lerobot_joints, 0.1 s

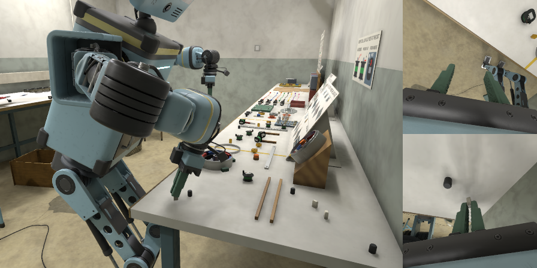R joints 112 56 -112 135 88 -87 53, 266 -264 35, -34 -17 -93, 43 -90 1, 6. L joints 110 110 -79 136 -84 93 -146, 265 463 170, -1 0 -100, 12 -99 0, 58. Torso joints 416. Base. Camera 433 -896 385, -15 95 -28, 99 15 0
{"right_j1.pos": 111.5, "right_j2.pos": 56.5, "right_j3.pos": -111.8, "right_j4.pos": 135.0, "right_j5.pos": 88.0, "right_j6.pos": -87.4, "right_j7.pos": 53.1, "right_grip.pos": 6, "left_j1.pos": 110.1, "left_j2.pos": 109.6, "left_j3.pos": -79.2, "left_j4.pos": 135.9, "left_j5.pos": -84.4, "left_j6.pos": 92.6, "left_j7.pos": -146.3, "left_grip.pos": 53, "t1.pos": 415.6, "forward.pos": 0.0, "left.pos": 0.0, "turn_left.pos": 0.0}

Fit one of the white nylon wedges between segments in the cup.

{"right_j1.pos": 115.0, "right_j2.pos": 57.0, "right_j3.pos": -110.8, "right_j4.pos": 136.5, "right_j5.pos": 91.8, "right_j6.pos": -89.0, "right_j7.pos": 53.5, "right_grip.pos": 0, "left_j1.pos": 110.1, "left_j2.pos": 109.6, "left_j3.pos": -79.1, "left_j4.pos": 136.0, "left_j5.pos": -84.3, "left_j6.pos": 92.7, "left_j7.pos": -146.3, "left_grip.pos": 53, "t1.pos": 415.0, "forward.pos": 0.2, "left.pos": 0.0, "turn_left.pos": 0.0}
